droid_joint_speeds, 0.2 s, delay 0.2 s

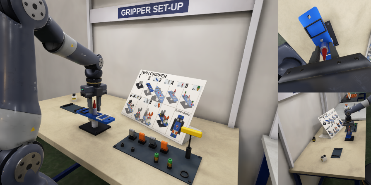R joints -17 16 93 0 71 -64, 423 113 96, -1 0 -100, 99 -16 -1, 31. Torso joints 406. Base. Camera -42 -423 373, 82 51 -26, 54 -84 5

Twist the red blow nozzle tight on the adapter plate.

[-0.02, -0.01, 0.01, -0.02, 0.00, -1.90, 0.72, 0.000, 0.000, 0.000, 0.00]
